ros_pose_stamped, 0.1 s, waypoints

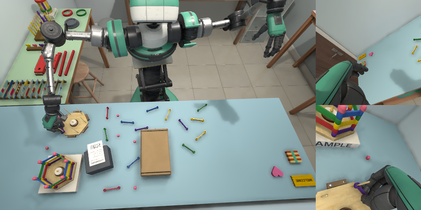R 412 -614 46, -12 9 -99, 55 -83 -14, 0, tips 17 37 125, 22 54 123, 4 50 123, -12 53 120, -28 66 109. L 359 458 400, 1 0 -100, -100 0 -1, 96, tips 15 12 123, 21 -106 124, 4 -106 125, -13 -107 122, -28 -104 102. Base. Camera 847 -149 912, -47 11 -88, 21 98 1
right_pose: {position: {x: 0.4124, y: -0.6143, z: 0.0462}, orientation: {x: -0.954, y: -0.289, z: 0.046, w: 0.060}}
right_gripper: {position: 0.0000}
right_thumb: {thumb_x: 0.0166, thumb_y: 0.0374, thumb_z: 0.1246}
right_index: {index_x: 0.0216, index_y: 0.0540, index_z: 0.1225}
right_middle: {middle_x: 0.0043, middle_y: 0.0499, middle_z: 0.1229}
right_ring: {ring_x: -0.0122, ring_y: 0.0529, ring_z: 0.1200}
right_little: {little_x: -0.0276, little_y: 0.0658, little_z: 0.1093}
left_pose: {position: {x: 0.3594, y: 0.4577, z: 0.3998}, orientation: {x: -0.707, y: 0.707, z: -0.004, w: 0.003}}
left_gripper: {position: 0.0960}
left_thumb: {thumb_x: 0.0151, thumb_y: 0.0120, thumb_z: 0.1231}
left_index: {index_x: 0.0211, index_y: -0.1057, index_z: 0.1242}
left_middle: {middle_x: 0.0040, middle_y: -0.1062, middle_z: 0.1253}
left_ring: {ring_x: -0.0125, ring_y: -0.1069, ring_z: 0.1216}
left_little: {little_x: -0.0281, little_y: -0.1044, little_z: 0.1022}
base: {forward: 0.0000, left: 0.0000, turn_left: 0.000}

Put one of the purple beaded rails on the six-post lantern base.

right_pose: {position: {x: 0.4125, y: -0.6143, z: 0.0258}, orientation: {x: -0.955, y: -0.287, z: 0.040, w: 0.064}}
right_thumb: {thumb_x: 0.0164, thumb_y: 0.0429, thumb_z: 0.1232}
right_index: {index_x: 0.0210, index_y: 0.0510, index_z: 0.1210}
right_middle: {middle_x: 0.0045, middle_y: 0.0464, middle_z: 0.1212}
right_ring: {ring_x: -0.0121, ring_y: 0.0527, ring_z: 0.1199}
right_little: {little_x: -0.0275, little_y: 0.0661, little_z: 0.1093}
left_pose: {position: {x: 0.3593, y: 0.4580, z: 0.4003}, orientation: {x: -0.708, y: 0.707, z: 0.000, w: 0.000}}
base: {forward: -0.0006, left: -0.0003, turn_left: 0.001}
